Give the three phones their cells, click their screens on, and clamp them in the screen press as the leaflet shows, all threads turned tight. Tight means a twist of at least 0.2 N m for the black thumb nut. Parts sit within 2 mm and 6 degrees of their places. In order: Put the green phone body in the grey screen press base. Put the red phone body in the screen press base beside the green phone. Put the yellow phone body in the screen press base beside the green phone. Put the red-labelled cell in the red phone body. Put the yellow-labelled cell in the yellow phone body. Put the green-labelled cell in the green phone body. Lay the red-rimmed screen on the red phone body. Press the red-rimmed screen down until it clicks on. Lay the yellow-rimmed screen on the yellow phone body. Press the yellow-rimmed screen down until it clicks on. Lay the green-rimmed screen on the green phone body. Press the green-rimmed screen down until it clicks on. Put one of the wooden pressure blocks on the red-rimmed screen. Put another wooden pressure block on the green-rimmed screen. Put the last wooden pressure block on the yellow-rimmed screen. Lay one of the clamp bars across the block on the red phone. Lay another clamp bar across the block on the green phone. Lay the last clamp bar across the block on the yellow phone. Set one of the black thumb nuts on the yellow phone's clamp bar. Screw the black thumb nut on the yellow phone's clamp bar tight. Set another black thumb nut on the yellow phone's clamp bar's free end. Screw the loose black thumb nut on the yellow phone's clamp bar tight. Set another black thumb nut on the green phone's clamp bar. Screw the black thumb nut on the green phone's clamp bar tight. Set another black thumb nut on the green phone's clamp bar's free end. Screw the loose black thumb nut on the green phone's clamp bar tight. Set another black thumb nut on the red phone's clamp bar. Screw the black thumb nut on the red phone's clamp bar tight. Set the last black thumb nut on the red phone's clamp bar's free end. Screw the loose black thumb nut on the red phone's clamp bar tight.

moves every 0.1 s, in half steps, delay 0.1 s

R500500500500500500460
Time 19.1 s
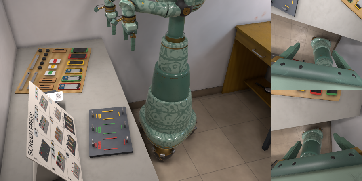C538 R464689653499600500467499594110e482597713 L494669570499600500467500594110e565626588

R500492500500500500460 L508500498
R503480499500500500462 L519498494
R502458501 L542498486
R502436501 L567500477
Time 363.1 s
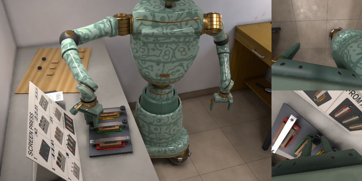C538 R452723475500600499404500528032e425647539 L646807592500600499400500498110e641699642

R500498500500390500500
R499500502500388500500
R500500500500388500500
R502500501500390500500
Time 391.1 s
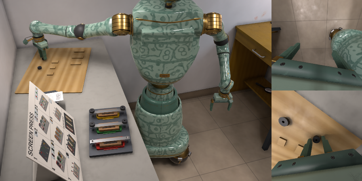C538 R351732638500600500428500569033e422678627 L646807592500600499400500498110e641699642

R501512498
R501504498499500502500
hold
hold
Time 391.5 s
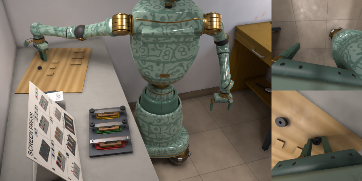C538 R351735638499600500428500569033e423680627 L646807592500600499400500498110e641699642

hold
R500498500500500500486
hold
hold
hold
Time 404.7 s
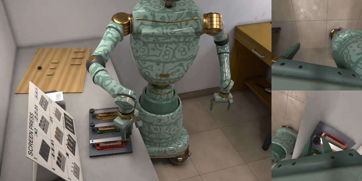C538 R493723457500600500445499416033e457670520 L646807592500600499400499498110e641698642

R500498500500388500500
R502500501500390500500
R500500500500390500500
R500498500500388500500
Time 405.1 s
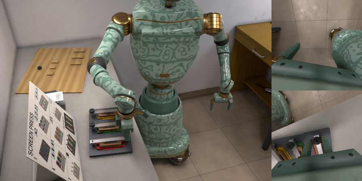C538 R493723457500600500533500406033e458673520 L646807592500600499400499498110e641698642

R500498500500388500500
R500500500500390500500
R500500500500390500500
R500500500500390500500
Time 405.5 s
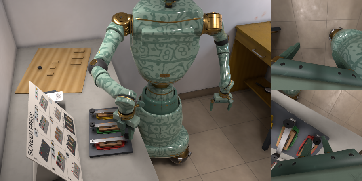C538 R493723457499600500591501460033e459675520 L646807592500600499400499498110e641698642

R499498502500388500500
R499498502500388500500
R500498500500390500500
R500500500500398500500
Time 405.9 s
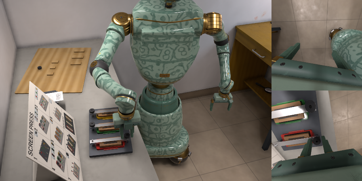C538 R493723457499600500595501530033e460677520 L646807592500600499400499498110e641698642

R500500500500434500500
hold
hold
R500500500500500500500
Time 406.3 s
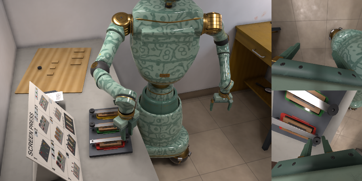C538 R493723457499600500570501572033e461678521 L646807592500600499400499498110e641698642

hold
hold
R501498503500548500489
R501498503500594500500
R499498502498612499500
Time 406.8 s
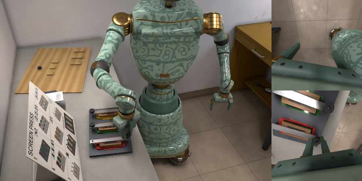C538 R493723457499600500584501554024e461678521 L646807592500600499400499498110e641698642

R500498500498614499500
R500498500500614500497
R500498500500614500500
R499498502500614500500
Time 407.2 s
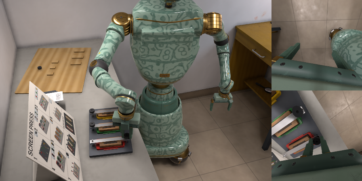C538 R493723457499600500593500464024e459675520 L646807592500600499400499498110e641698642

R499498502500614500500
R499498502499614502500
R499498502499614502500
R499498502500614500500
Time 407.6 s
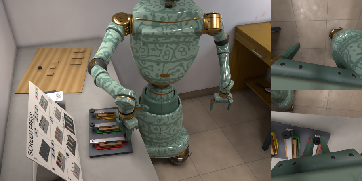C538 R493723457499600499545500411024e458674520 L646807592500600499400499498110e641698642

R499498502500614500500
R499498502500614500500
R499498502500614500500
R499498502500614500500
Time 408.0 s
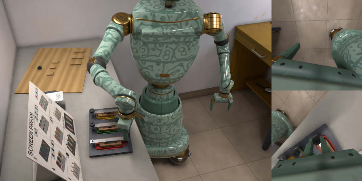C538 R493723456499600500464499407024e457671520 L646807592500600499400499498110e641698642

R499498502500614500500
R499498502500614500500
R499498502499614502500
R499498502499614502500
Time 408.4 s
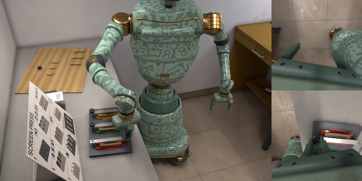C538 R493723456499600500403499474024e456668519 L646807592500600499400499498110e641698642

R501498503500614500500
R501498503500614500500
R501498503500614500500e497480496
R501498503500614500500
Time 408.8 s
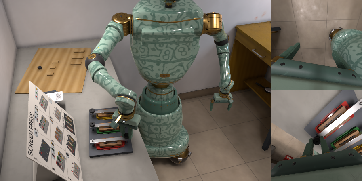C538 R493723456499600500411500546024e456666519 L646807592500600499400500498110e641698642

R501498503500614500500
R501498503500614500500
R501498503500598500509
R501498503500520500500
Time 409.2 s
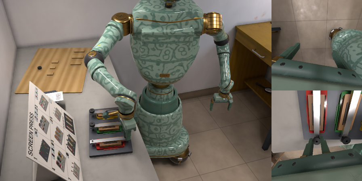C538 R493723456500600500474500596027e455663518 L646807592500600499400499498110e641698642

R499498502500436500500
R500500500500394500500
R500500500500386500500
R500500500500386500500
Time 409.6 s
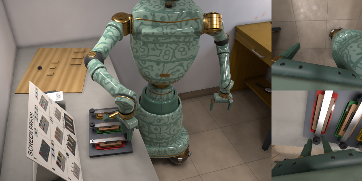C538 R493723457500600500428500569033e456665519 L646807592500600499400499498110e641698642

R500498500500386500500
R500498500500386500500
R500500500500386500500
R499500502500386500500
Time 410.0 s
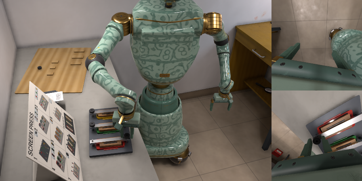C538 R493723457500600500400500503033e456667519 L646807592500600499400499498110e641698642

R499500502500386500500
R500498500500386500500
R500498500500386500500
R502500501500386500500
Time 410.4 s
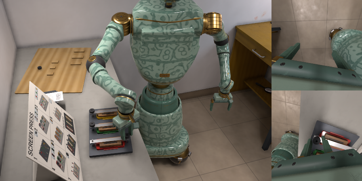C538 R493723457500600500431500428033e457670519 L646807592500600499400499498110e641698642

R502500501500386500500
R500500500500386500500
R498498499500386500500
R500498500500386500500
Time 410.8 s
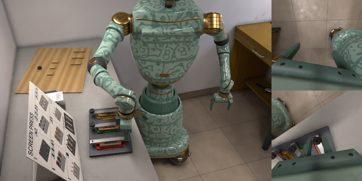C538 R493723457500600500508500400033e458672520 L646807592500600499400499498110e641698642

R499500502500386500500
R499500502500386500500
R500498500500388500500
R500498500500386500500
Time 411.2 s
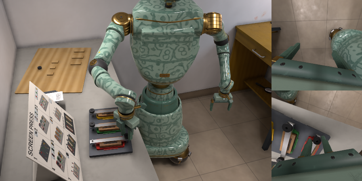C538 R493723457499600500579501439033e459674520 L646807592500600499400499498110e641698642

R500500500500386500500
R500500500500386500500
R500498500500386500500
R499498502500386500500
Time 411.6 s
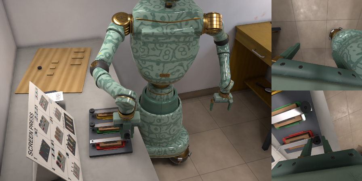C538 R493723456499600500598501518033e460676520 L646807592500600499400499498110e641698642

R501500503501402498489
R500500500500480500500
R500500500500564500500
R500500500498606499500
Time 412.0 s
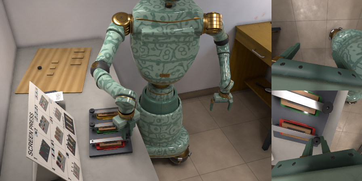C538 R493723457499600500584501554025e461678521 L646807592500600499400499498110e641698642

R500500500498614499500
R500500500500614500495
R500500500500614500500e491484495
R500500500499614502500
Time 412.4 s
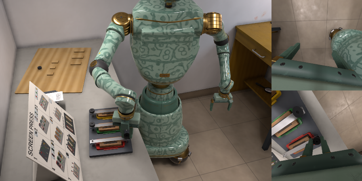C538 R493723457500600500593500464025e459675520 L646807592499600499400499498110e641699642

R500500500499614502500
R498500499500614500500
R498500499500614500500
R497500501500614500500
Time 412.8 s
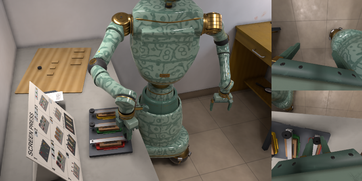C538 R493723457500600500545500411025e458673520 L646807592499600499400499498110e641699642

R499500502500614500500
R499500502500614500500
R499500502499614502500
R499498502499614502500
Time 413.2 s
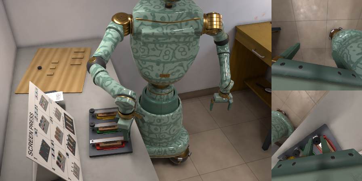C538 R493723456499600499455499411025e457670519 L646807592500600499400499498110e641699642

R499498502500614500500
R499498502500614500500
R498498504500614500500
R498498504500614500500
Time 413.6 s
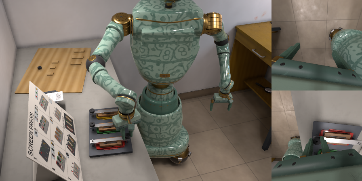C538 R493723456499600499403499474025e456668519 L646807592499600499400499498110e641699642

R500498504500614500500
R500498504500614500500
R500498504500614500500
R501498503500614500500
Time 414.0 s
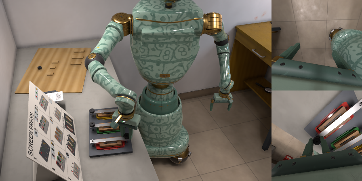C538 R493723456499600499411500545025e456666519 L646807592500600499400499498110e641699642

R501498503500614500500
R501498503500614500500
R501498503500606500500
R501498503500566500500
